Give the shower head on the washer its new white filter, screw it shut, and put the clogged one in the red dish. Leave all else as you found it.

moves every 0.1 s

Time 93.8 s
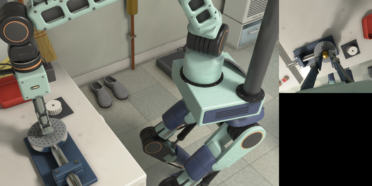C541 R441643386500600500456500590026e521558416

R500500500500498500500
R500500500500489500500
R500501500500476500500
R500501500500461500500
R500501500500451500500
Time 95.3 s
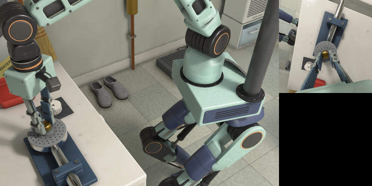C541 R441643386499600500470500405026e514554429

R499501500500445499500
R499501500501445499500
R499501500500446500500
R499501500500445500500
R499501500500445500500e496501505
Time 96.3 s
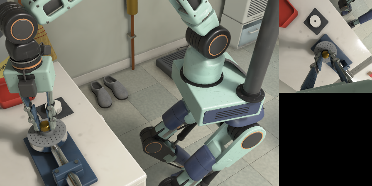C541 R441643386500600500598500518026e508554438

R500501500500446499500
R500501500500445499500
R500501501500444500500
R500501501500445500500
R500501501500445499500
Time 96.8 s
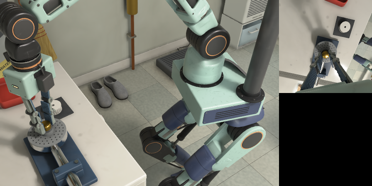C541 R441643386500600500536500593026e505555442

R500500501500445499500
R500501501500445500500
R500500501500447500500
R499500501500459500500
R499500501500472500514
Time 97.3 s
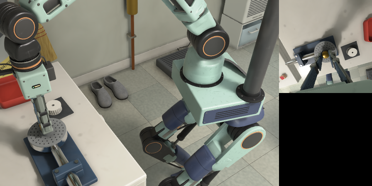C541 R441643386500600500445500584026e501557447

R499500501500486500500
hold
hold
hold
hold
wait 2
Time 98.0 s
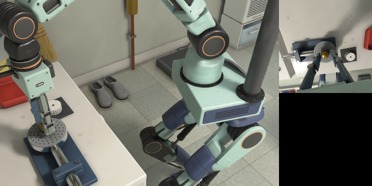C541 R440643386500600500435500576040e501557447

R501500500
R501501500
hold
hold
hold
R501500499500511500500
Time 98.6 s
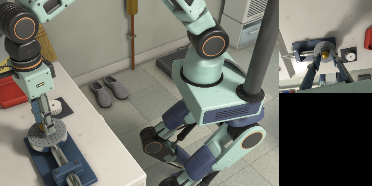C541 R441643386500600500437500577040e501557448

R501500499500525500500
R500500499500539500500
R500500500500548500500
R500500500500554500500
R500500500500555500500
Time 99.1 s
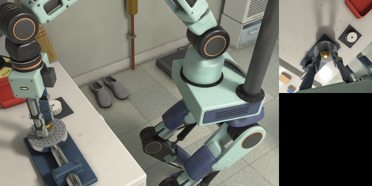C541 R441643386500600500514500599040e504555444

R500500500500555500500
R500500500501555500500
R500500500501554500500
R500500500500555500500
R500499500500555500500
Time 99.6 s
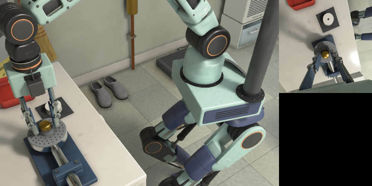C541 R441643386500600500592500539040e507555440

R500500500500555500500
R500500499500554501500
R500500500500555500500
R500500500500554500500
R500501500501555500500
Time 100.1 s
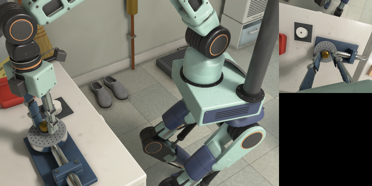C541 R441643386500600500582500442040e510554435

R501500500501555500500
R500500500500555500500
R500500500500556501500
R500500500500554501500
R500500500500554500500
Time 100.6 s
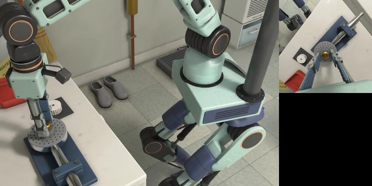C541 R441643385500600500493500400040e513554431

R500500501500555500500
R500500500500555500500
R500500499500555501500
R500500500500554501500
R500500500500555500500
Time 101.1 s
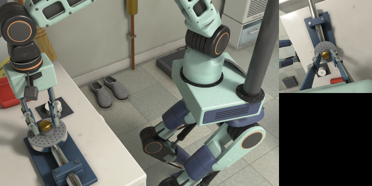C541 R441643386500600500411500454040e516555426

R500500500500555500500
R500500500500555501500
R500500500500555501500
R500500500500554500500
R500500500500554500500
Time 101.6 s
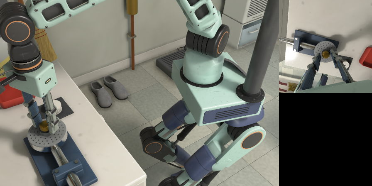C541 R441643386500600500415500553040e519556421

R500500500500553501500
R500500500500541501500
R500500500500526500500e505505488
R500500500500513500500
R500500499500505500500
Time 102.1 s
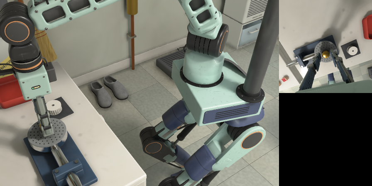C541 R441643385500600500456500590040e522558416

hold
R500500501500500500460
R500500500
hold
hold
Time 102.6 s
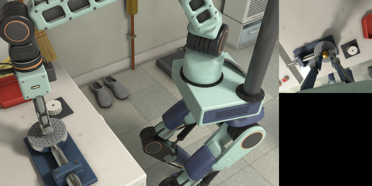C541 R441643386500600500456500590027e521558416

hold
hold
R500500499500498500500
R500500499500488500500
R500500499500476500500
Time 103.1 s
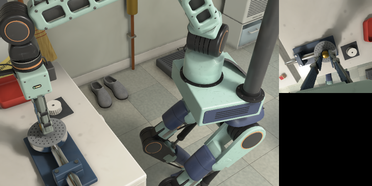C541 R441643386500600500446500584026e521558417

R500500499500462499500
R500500499500451499500
R500500499500445500500
R500501499500445500500
R500501499500445499500
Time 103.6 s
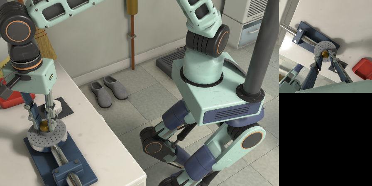C541 R441643386500600500400500507026e519556422

R501501499500446499500
R501501499500445499500
R501501499500445499500
R501501499500444499500
R501501499500445498500
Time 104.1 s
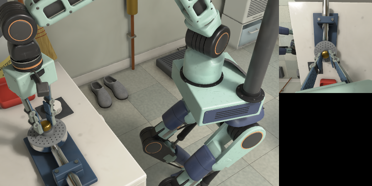C541 R441643386499600500443499418026e516554427

R501501499500445498500
R501501499501445499500
R501501500501445499500
R501501500501444499500
R501501500501445499500
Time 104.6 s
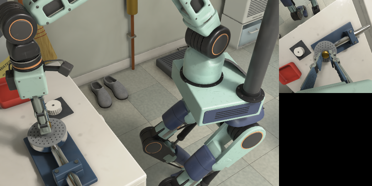C541 R441643386499600500541500409026e513554432

R501501500501445499500
R501501500501445499500
R501501500500445499500e496501505
R501501500500445499500
R501501500500446500500
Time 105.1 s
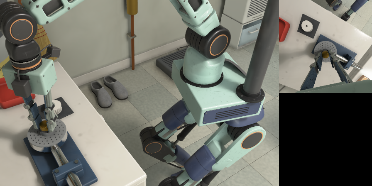C541 R441643385500600500599500487026e510554436

R501501500500445499500
R501501501500445499500
R501501501500445500500
R500501500500445499500
R500501500500446499500
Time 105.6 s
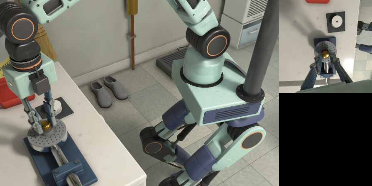C541 R441643386500600500562500578026e507555440

R500501500500445500500
R500501500500445500500
R500501500500445499500
R500501500500446499500
R500501500500448500500
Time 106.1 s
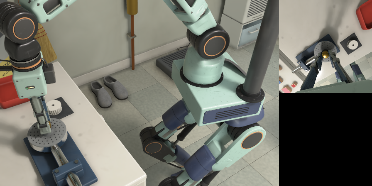C541 R441643386500600500466500594026e503556445

R500501500500458500500
R500500500500473500513
R500500500500486500500
hold
hold
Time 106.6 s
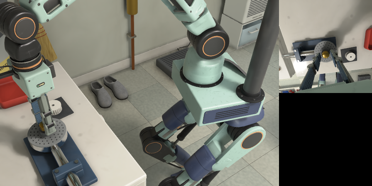C541 R441643386500600500435500576040e501557447

hold
hold
R500500500500512500500
R500500500500525500500
R500500500500538500500
R500500499500549500500
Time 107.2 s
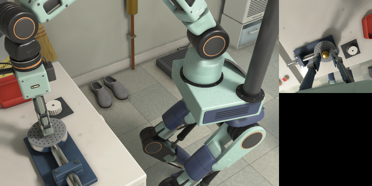C541 R441643386500600500464500593040e502556446

R500500499500555500500
R500500500500555500500
R500500500500554500500
R500500500501555500500
R500500500501555500500
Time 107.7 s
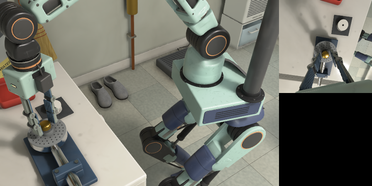C541 R441643386500600500561500579040e506555441

R500500500500554501500
R500500500500555501500
R500500500500555500500
R500500500500556500500
R500500500500555500500
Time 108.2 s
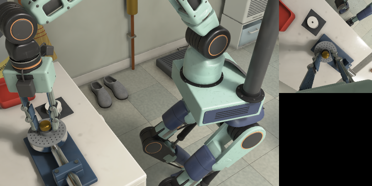C541 R441643386500600500599500489040e509554437

R500500500500555500500
R500500500500555500500
R500500500500555500500
R500500500500554500500
R500501500500555500500
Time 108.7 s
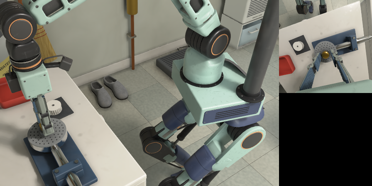C541 R441643386500600500543500410040e512554433

R501500500501555500500
R500500500501555500500
R500500499500555501500
R500500500500555501500
R500500500500556501500
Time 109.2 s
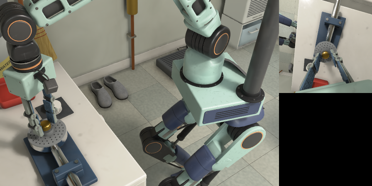C541 R441643386500600500444500417040e515555428

R500500500500555500500
R500500500500555500500
R500500500500555501500
R500500500500554501500
R500500500500555501500
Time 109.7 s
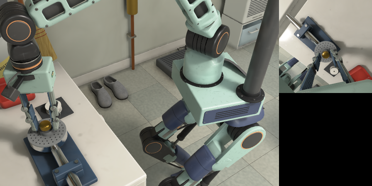C541 R441643386500600500400500505040e518556423

R500500500500555500500
R500500499500555500500
R500500500500552501500
R500500500500541501500
R500500500500527500500e505504490
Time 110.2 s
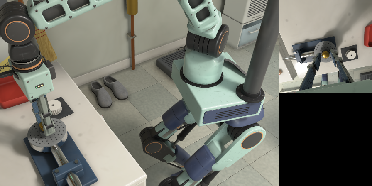C541 R441643385500600500445500583040e520557418

R500500500500514500500
hold
hold
R500500500500500500460
R500500500
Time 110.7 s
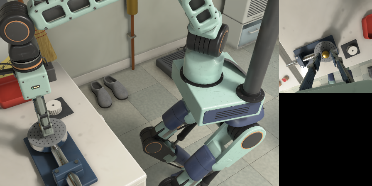C541 R441643385500600500456500590039e521558416

hold
hold
hold
hold
R500500499500498500500
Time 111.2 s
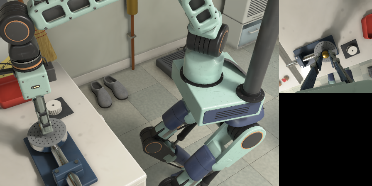C541 R441643386500600500456500590026e521558416

R500500499500488500500
R500500499500476500500
R500500499500462499500
R500500499500451499500
R500500499500446499500
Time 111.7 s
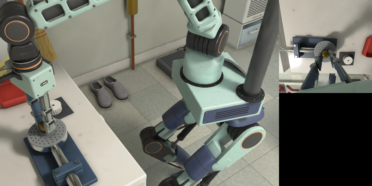C541 R441643386500600501416500555026e520557419

R500500499500445499500
R500500499500445499500
R501500499499445499500
R501500499499445499500
R501500499500445499500
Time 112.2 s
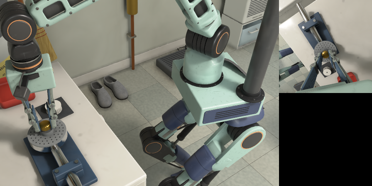C541 R441643386499600500410499457026e517555425

R501500499500445499500
R501500499500445498500
R501500499501445498500
R501500499501445499500e495501505
R501500500500444499500
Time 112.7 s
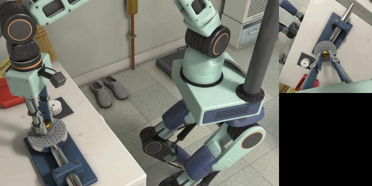C541 R441643386499600500490500400026e514554430

R501500500500445499500
R501500500501446499500
R501500500501445499500
R501500500500445499500
R501500500500445500500
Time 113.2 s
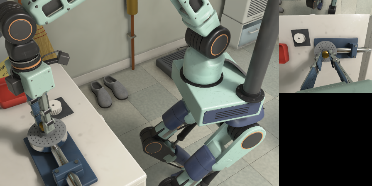C541 R441643385500600500580500440026e511554434

R501500500500445500500
R501499500500446499500
R501499501500445499500
R501498501500444499500
R500498501500446499500
